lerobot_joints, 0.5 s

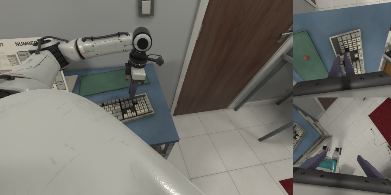R joints 161 40 -116 100 -36 106 -125, 314 -200 1265, 0 0 -100, 0 -100 0, 128. L joints 66 65 -64 112 83 -110 7, 371 361 926, -17 15 -97, -61 -79 -1, 17. Torso joints 370. Base. Head 41 49. Camera 129 51 1337, 50 44 -75, 66 -75 0
{"right_j1.pos": 160.6, "right_j2.pos": 39.9, "right_j3.pos": -115.9, "right_j4.pos": 99.7, "right_j5.pos": -35.9, "right_j6.pos": 105.8, "right_j7.pos": -125.0, "right_grip.pos": 100, "left_j1.pos": 66.2, "left_j2.pos": 65.3, "left_j3.pos": -64.4, "left_j4.pos": 111.9, "left_j5.pos": 83.1, "left_j6.pos": -110.3, "left_j7.pos": 6.8, "left_grip.pos": 13, "t1.pos": 370.2, "forward.pos": 0.0, "left.pos": 0.0, "turn_left.pos": 0.0, "pan.pos": 41.2, "tilt.pos": 48.7}

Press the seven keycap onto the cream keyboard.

{"right_j1.pos": 160.5, "right_j2.pos": 40.0, "right_j3.pos": -115.9, "right_j4.pos": 99.8, "right_j5.pos": -35.9, "right_j6.pos": 105.7, "right_j7.pos": -125.0, "right_grip.pos": 100, "left_j1.pos": 67.3, "left_j2.pos": 62.4, "left_j3.pos": -67.6, "left_j4.pos": 112.3, "left_j5.pos": 84.8, "left_j6.pos": -108.2, "left_j7.pos": 16.9, "left_grip.pos": 7, "t1.pos": 370.6, "forward.pos": 0.1, "left.pos": 0.0, "turn_left.pos": 0.0, "pan.pos": 41.2, "tilt.pos": 48.7}
